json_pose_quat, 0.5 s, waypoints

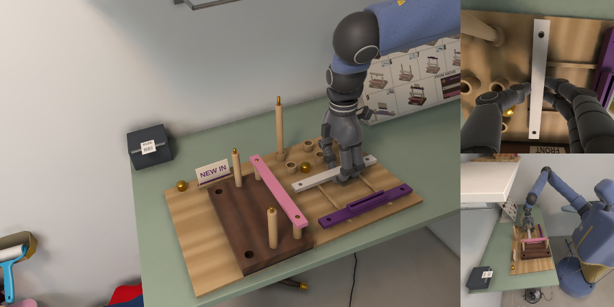R 655 -114 38, -1 -1 -100, -98 -17 1, 19, tips 0 -21 176, 15 20 178, -15 20 178. Base. Camera 90 203 607, 78 -7 -62, -19 -97 -12
{"arm": {"position": [0.655, -0.114, 0.038], "rotation": [0.006, 0.766, -0.643, 0.002], "gripper": 0.019, "thumb": [0.000, -0.021, 0.176], "index": [0.015, 0.020, 0.178], "middle": [-0.015, 0.020, 0.178]}, "base": [0.000, 0.000, 0.000]}

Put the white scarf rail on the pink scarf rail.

{"arm": {"position": [0.651, -0.103, 0.074], "rotation": [0.001, 0.802, -0.598, -0.006], "gripper": 0.004, "thumb": [0.000, -0.008, 0.171], "index": [0.015, 0.009, 0.174], "middle": [-0.015, 0.009, 0.174]}}
